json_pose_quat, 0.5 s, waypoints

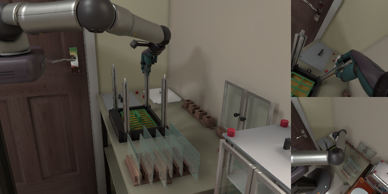R 580 137 208, 1 20 -98, 0 98 20, 14, tips 14 33 124, 25 62 126, 6 62 125, -10 42 58, -22 41 53. Base. Camera 245 -941 506, 27 90 -35, 96 -29 -1
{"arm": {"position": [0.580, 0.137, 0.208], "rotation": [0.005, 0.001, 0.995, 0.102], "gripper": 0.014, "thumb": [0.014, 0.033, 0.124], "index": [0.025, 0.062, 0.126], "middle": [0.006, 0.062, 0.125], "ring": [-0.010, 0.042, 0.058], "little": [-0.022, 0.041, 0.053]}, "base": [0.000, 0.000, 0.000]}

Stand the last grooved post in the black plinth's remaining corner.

{"arm": {"position": [0.579, 0.137, 0.165], "rotation": [0.003, 0.001, 0.995, 0.099], "gripper": 0.000, "thumb": [0.015, 0.037, 0.123], "index": [0.023, 0.056, 0.125], "middle": [0.006, 0.057, 0.124], "ring": [-0.010, 0.043, 0.058], "little": [-0.021, 0.041, 0.053]}}
